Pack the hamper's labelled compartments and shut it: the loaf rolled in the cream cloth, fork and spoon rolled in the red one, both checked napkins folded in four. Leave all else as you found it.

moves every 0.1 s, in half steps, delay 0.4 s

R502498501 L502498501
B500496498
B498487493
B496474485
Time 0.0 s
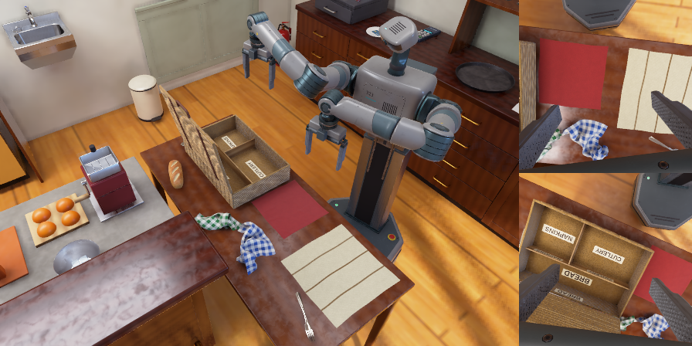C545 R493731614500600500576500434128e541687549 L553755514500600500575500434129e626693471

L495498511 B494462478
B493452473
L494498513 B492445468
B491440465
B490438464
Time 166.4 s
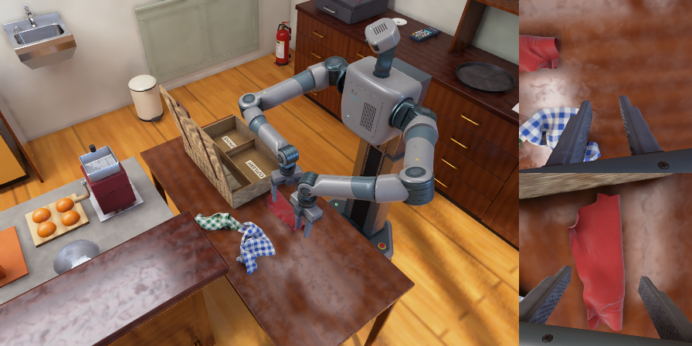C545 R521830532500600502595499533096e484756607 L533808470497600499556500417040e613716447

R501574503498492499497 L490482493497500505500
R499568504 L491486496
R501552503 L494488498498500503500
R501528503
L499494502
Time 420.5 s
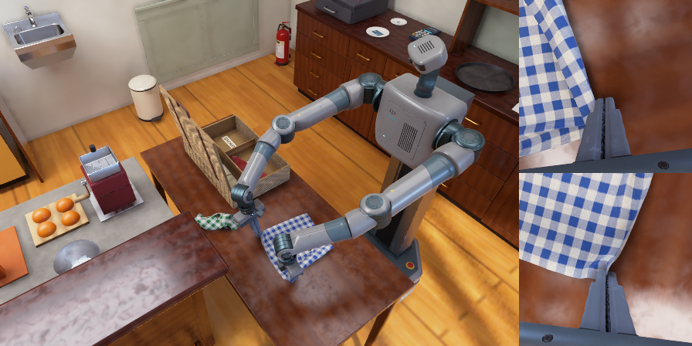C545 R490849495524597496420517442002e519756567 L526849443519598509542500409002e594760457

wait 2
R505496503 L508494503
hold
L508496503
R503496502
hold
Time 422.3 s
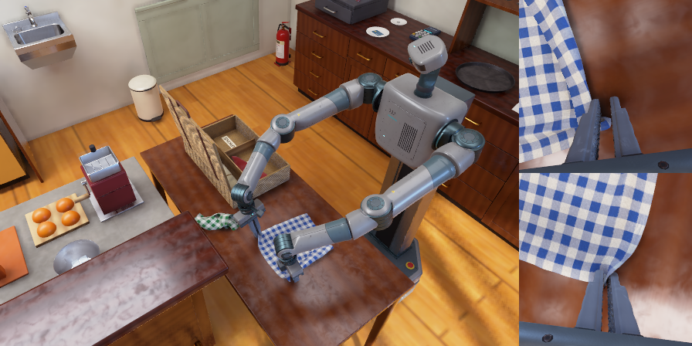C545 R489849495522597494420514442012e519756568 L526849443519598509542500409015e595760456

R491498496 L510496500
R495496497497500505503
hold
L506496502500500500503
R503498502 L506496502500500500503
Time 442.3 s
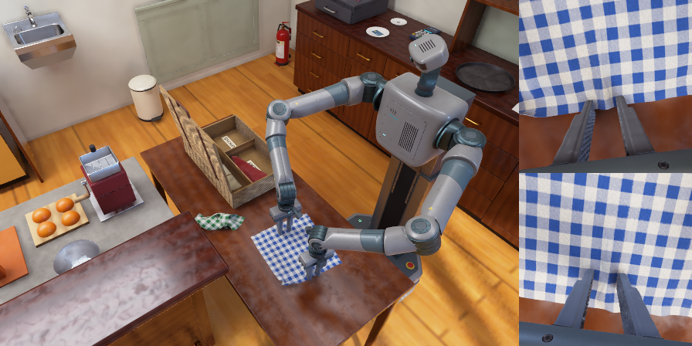C545 R519851500500600500410500456034e514744576 L545851446500600500590500544033e622752425

hold
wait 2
L503504502500500500503
hold
R503506502
L502504501500500500497
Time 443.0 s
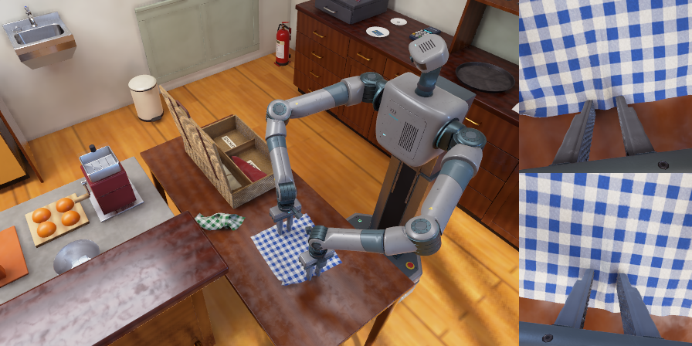C545 R519851500500600500410500456034e514744576 L545851446500600500590500544032e622752425

R501504503
hold
hold
hold
R502506501
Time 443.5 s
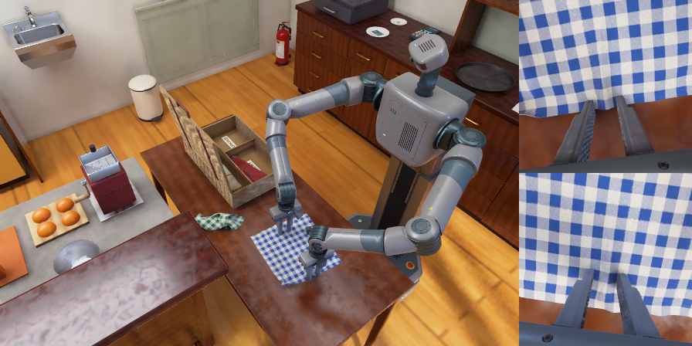C545 R519851501500600500410500456034e514744576 L545851446500600500590500544032e622752425

L504504501498500499503
hold
R503504502 L503504502500500500497
hold
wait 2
R501506503
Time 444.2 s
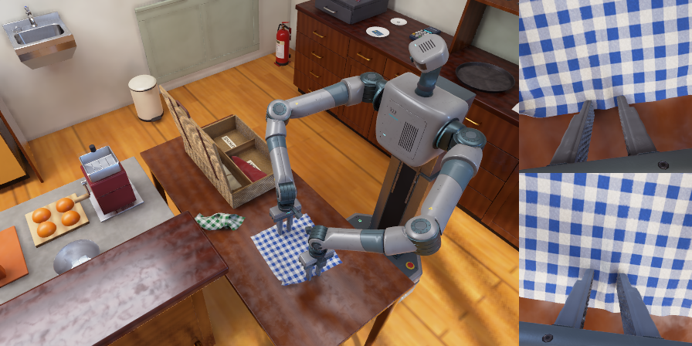C545 R519851501500600500410500456034e514744576 L545851446500600500590500544032e622752425

hold
L503506499498500499503
R502504501
hold
L502504501
R502506501
L503504502500500500497
hold
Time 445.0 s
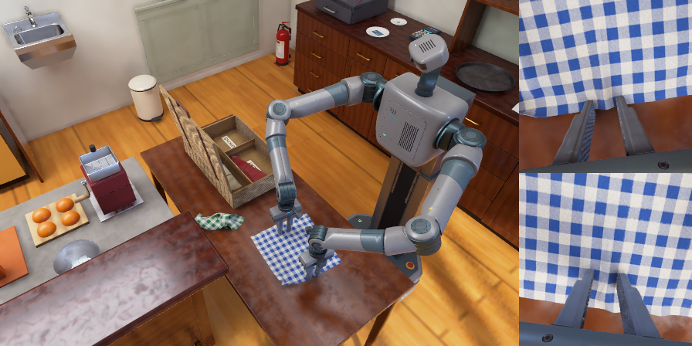C545 R519851501500600500410500456034e514744576 L545851446500600500590500544032e622752425

R502504504
hold
L503506502
hold
R502506501 L504504501500502500503
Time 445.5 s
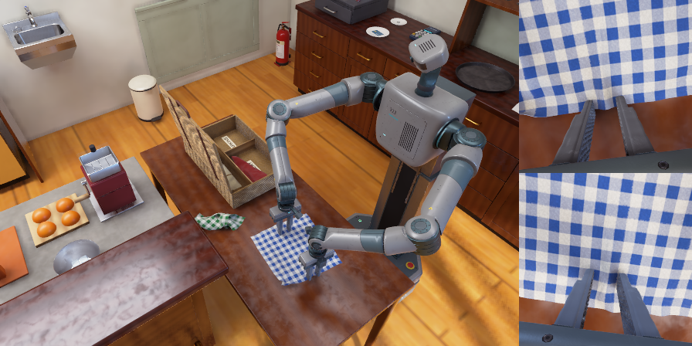C545 R519851501500600500410500456034e514744576 L545851446500600500590500544032e622752425

hold
hold
L502504501500500500497
R502504504
R502504504500500500493 L502506501500500500496
hold
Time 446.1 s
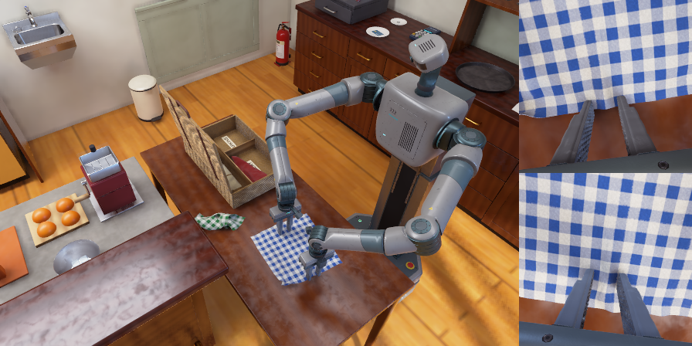C545 R519851500500600500410500456034e514744576 L545851446500600500590500543035e622752425

R502506501 L504504501498500499497
hold
R502506501500500500493 L504504501498500499496
L503504502500500500500
R502504504 L502504501500500500497
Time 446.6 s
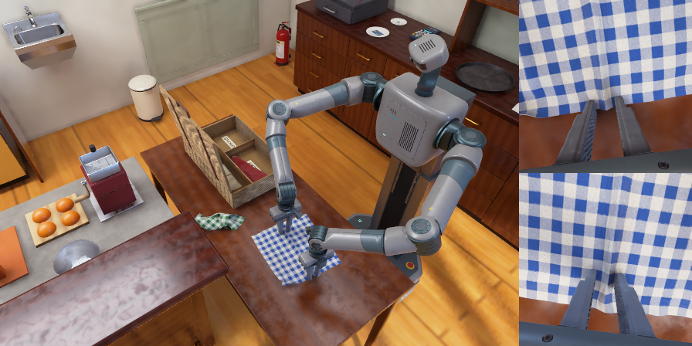C545 R519851501500600500410500456027e514744577 L545851446500600500590500543025e622752425

hold
R502506504500500500494 L502504501500500500496
hold
hold
hold
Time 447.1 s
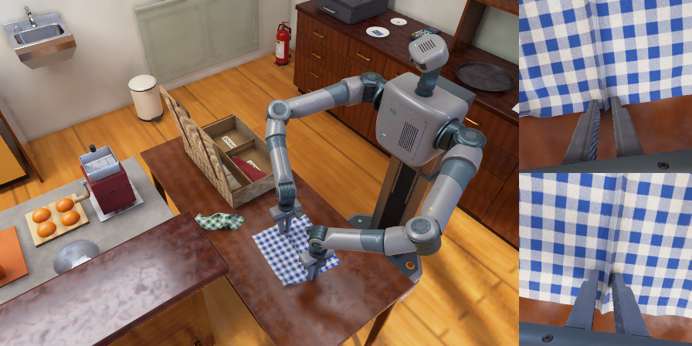C545 R519851500500600499410500456020e514744577 L545851446500600500590500544018e622752425

L504506501
hold
L504504501
hold
hold
hold
R501504503 L503506502
hold
hold
R501506503 L504504501
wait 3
L502506501
hold
R501504503
hold
R501506503 L504504501
hold
hold
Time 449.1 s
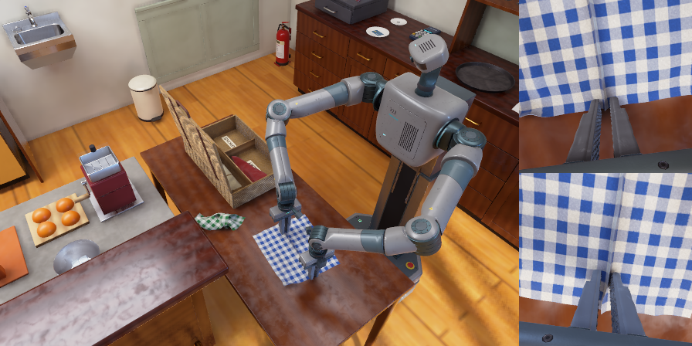C545 R519851500500600499410500456014e514744577 L545851446500600500590500544014e622752425

hold
hold
L503506502
R501504503
hold
hold
R501506503 L504504501
hold
hold
hold
L502506501
R501504503
hold
R501506503
L504504501
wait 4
R501504503
L503506502
hold
R501506503
L504504501
hold
hold
R501504503502500501495 L502506501500500500495
hold
R503506502500500500497 L502504501498500499497
hold
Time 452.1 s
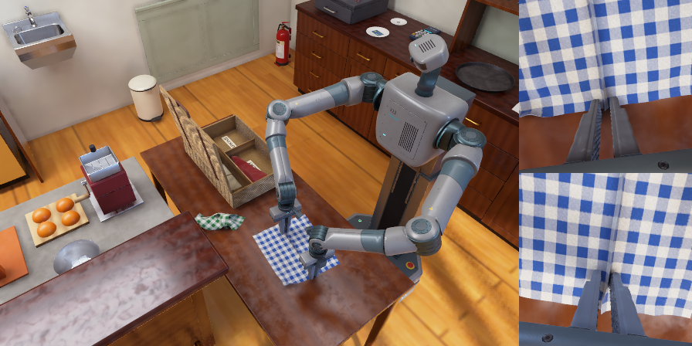C545 R519851500500600499410500456014e514745577 L545851446499600500590500544014e622752425

R502506504500500500506 L504504501498500499506
L504504501500500500500
hold
hold
L503506502
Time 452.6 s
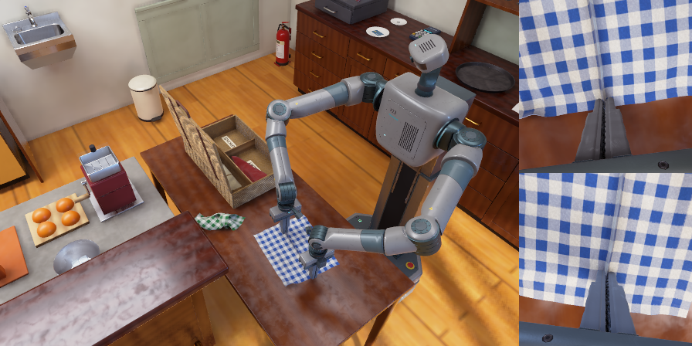C545 R519851500500600500410500456002e514745577 L545851446500600500590500544003e622752425

hold
R503504502501500498495 L504506501500500500495
hold
R503506502 L504504501
hold
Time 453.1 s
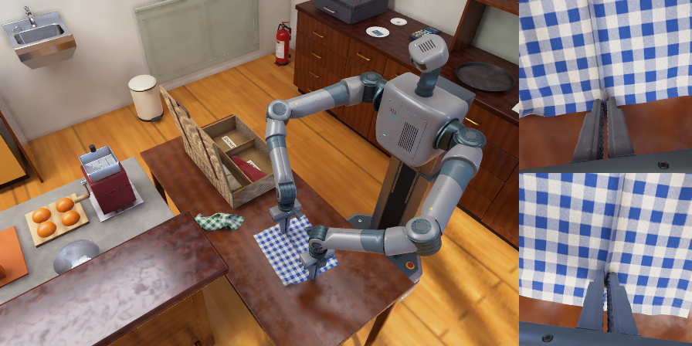C545 R519851500500600500410500456006e514745577 L545851446499600500590501544007e622752425

hold
L503506499
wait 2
R502496504500500500500 L504496501
R502486504 L504486501
R502470504 L504470501
R502456501 L503454502
R503448502498500499500 L505446503502500501500
